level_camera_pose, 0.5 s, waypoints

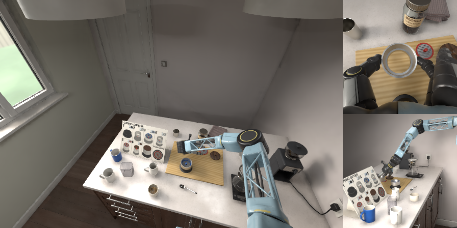R 169 1052 829, 32 73 60, 89 -1 -46, 85, tips 0 -57 176, 30 106 172, 0 52 178, -30 109 169. Base. Camera 1152, 0 64 77, 100 0 0
R542763457532573560589499454085t500500500i500500500m500500500r500500500 B500500500

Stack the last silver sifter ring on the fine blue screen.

R536755437510573568599499487071t500506500i500503498m500489499r500489506
